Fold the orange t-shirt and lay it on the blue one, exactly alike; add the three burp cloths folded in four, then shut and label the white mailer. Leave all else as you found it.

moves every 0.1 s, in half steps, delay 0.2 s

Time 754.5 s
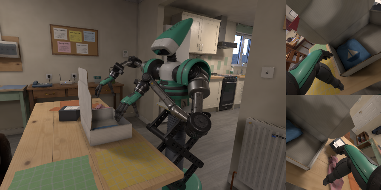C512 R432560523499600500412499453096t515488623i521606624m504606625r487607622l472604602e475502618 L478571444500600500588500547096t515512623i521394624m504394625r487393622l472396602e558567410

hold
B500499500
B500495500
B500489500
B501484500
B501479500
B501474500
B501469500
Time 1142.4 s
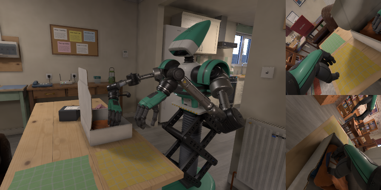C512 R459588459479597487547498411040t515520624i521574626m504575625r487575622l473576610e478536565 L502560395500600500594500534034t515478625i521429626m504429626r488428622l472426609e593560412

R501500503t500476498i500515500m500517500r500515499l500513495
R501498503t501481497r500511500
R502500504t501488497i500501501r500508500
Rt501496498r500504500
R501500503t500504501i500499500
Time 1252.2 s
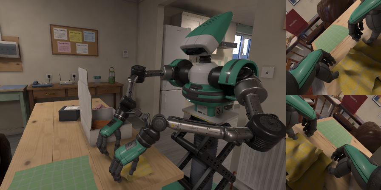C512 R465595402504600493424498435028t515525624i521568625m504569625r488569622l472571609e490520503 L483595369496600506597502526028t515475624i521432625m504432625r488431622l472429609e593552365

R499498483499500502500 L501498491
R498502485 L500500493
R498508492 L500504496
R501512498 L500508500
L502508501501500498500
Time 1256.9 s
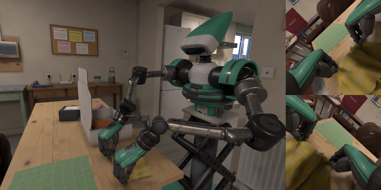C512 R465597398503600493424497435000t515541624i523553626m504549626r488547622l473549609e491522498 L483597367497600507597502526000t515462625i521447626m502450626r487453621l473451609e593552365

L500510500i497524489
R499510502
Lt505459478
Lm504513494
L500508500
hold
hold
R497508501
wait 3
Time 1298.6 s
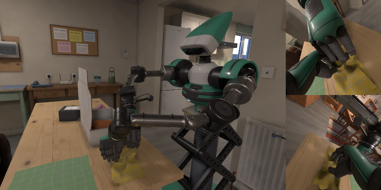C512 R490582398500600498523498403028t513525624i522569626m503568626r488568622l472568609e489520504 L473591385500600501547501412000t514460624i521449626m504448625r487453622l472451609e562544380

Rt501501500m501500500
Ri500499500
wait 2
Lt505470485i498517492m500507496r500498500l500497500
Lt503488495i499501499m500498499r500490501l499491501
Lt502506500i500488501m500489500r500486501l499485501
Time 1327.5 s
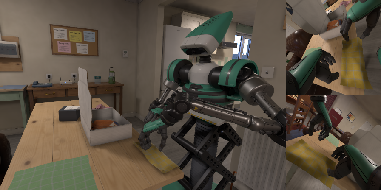C512 R513580424470592476422462450044t515517624i521576626m504576625r487577622l473579610e525582523 L509580388503600501584498446033t515477624i521429625m504429625r488428622l472427609e608546360

R523512493489500522500 L493510524501528503500
R521514492490500520500 L494510522502526504500
R523514493489500519500 L492510521502526504500
R523514493489500519500 L493510519500526504500
R521516492489500519500 L493510519501522503500
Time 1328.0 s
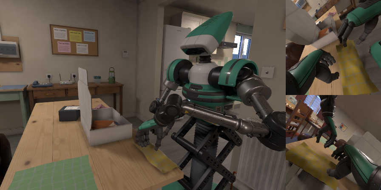C512 R519583422453582467431443455044t515517624i521576626m504576625r487577622l473579610e526583525 L507582394501600502568501426033t515477624i521429625m504429625r488428622l472427609e602550362

R522520490489500519500 L493512519500516500500
R522524490487500518500 L495514520500512500500
R521530489487500518500 L496514519500508500500
R521532489487498518500e506502490 L495516516500508500500
R518532490488498516500e505500489 L495518511500508500500
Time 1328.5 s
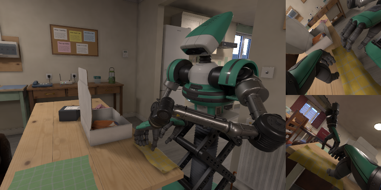C512 R524588419439568459443427463044t515517624i521576626m504576625r487577622l473579610e529584525 L505586400499600502553502415033t515477624i521429625m504429625r488428622l472427609e596552364

R511534493489500514500e506502490 L498520508500506500500
R508534495492500514500 L500522504500504500500
R502532497493500512500 L501524503
R498532496492500509500 L499524502499502502500
R495528497495500509500 L500522500
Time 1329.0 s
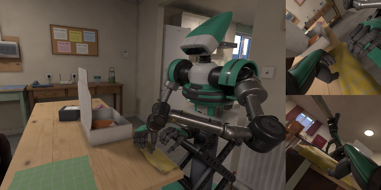C512 R528596416430553453456415471044t515517624i521576626m504576625r487577622l473579610e531585522 L504591403500600502547502412033t515477624i521429625m504429625r488428622l472427609e594554366

R497514498 L502512501500500500500
hold
hold
hold
hold
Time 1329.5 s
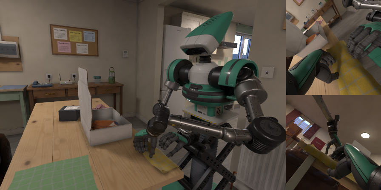C512 R527602415427547451461412474044t515517624i521576626m504576625r487577622l473579610e532585520 L504595403499600502547502412033t515477624i521429625m504429625r488428622l472427609e595556367

hold
L498498499
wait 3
L501502503
L501504503
L500506500
L500506500
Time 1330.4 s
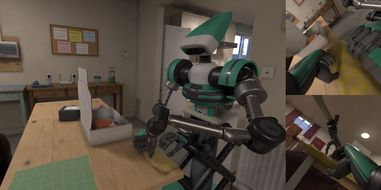C512 R527602415427547451461412474044t515517624i521576626m504576625r487577622l473579610e532585520 L504595403499600502547502412033t515477624i521429625m504429625r488428622l472427609e595556367

L500506500
L500506500
L500506500
L500506500
L500508500
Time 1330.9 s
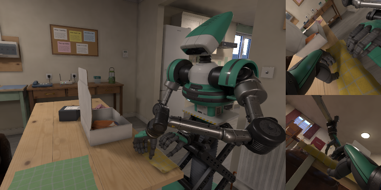C512 R527602415427547451461412474044t515517624i521576626m504576625r487577622l473579610e532585520 L504597403499600502547502412033t515477624i521429625m504429625r488428622l472427609e595556367

hold
hold
Lm500499500
R500500500 Lt500500501
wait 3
Lt500498500i500501500m500502500r500502500l500502500
L501506498t500494500i500504500m500505500r500505500l500505500
hold
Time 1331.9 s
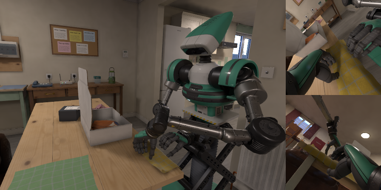C512 R527602416427547451461412474044t515517624i521576626m504576625r487577622l473579610e532585520 L504597403499600501547501412033t515477625i521429625m504429625r488428622l472427609e594556367

L500506500t500494500i500504500m500505500r500505500l500505500
Lt500494499i500504500m500505500r500505500l501506500
Lt500494499i500504500m500505500r500505500l501506500
Lt500494500i500504500m500505500r500505500l500506500
Li500504500m500505500r500505500l500505500
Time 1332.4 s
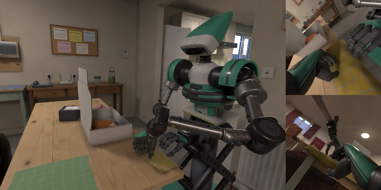C512 R527602416427547451461412474044t515517624i521576626m504576625r487577622l473579610e532585520 L504597403499600501547501412022t515472625i521434625m504436625r488436622l472435609e595556367

Lt500496500i500504500m500505500r500505500l500506500
Lt500494500i500505500m500505500r500505500l500506500
Lt500493500i500505500m500505500r500505500l500506500
Li500505500m500506499r500505500l500506500
Lt500498499i500505500m500506499r500505500l500506500
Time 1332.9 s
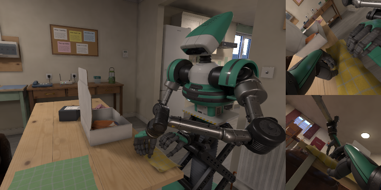C512 R527602416427547451461412474044t515517624i521576626m504576625r487577622l473579610e532585520 L504597403499600501547502412011t515468625i521441625m504443626r488443622l472444610e595556367

Li500505500m500506499r500505500l500505500
Li500505500m500506500r500505500
Li500506499m500506499r500505500
Li500506499
Lt500494499i500503499m500502499
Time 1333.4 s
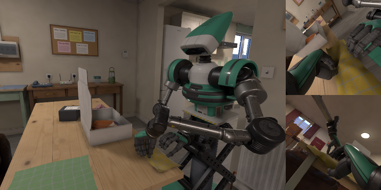C512 R527602416427547451461412474044t515517624i521576626m504576625r487577622l473579610e532585520 L504597403499600502547502411003t515467625i521447626m504450626r488451622l472451610e595556367

Lt502479493i499508496m501504497
Lt504466485i498515492m501509495
Lt505460480i498518491m501511494
hold
Lt505469483
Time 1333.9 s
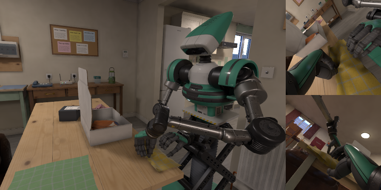C512 R527602416427547451461412474044t515517624i521576626m504576625r487577622l473579610e532585520 L504597403499600502547502412000t515463624i522451625m504453624r488453622l472451610e595556367

L501506498t505472484m500509495
L500506500i497519490
hold
hold
Li497519490
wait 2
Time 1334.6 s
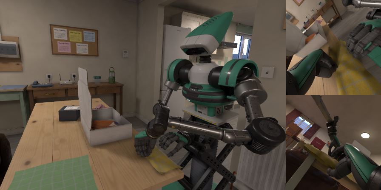C512 R527602416427547451461412474044t515517624i521576626m504576625r487577622l473579610e532585520 L504597403499600502547502412000t514454622i522452625m505454624r488453622l472451610e595557367

hold
L503508499
hold
L501506498
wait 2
R498502499t500496500i500504500m500504500r500504500l500504500
R497502498t500493500i500507500m500507500r500507500l500507500
R496504495t500493500
R496504495
R495504497
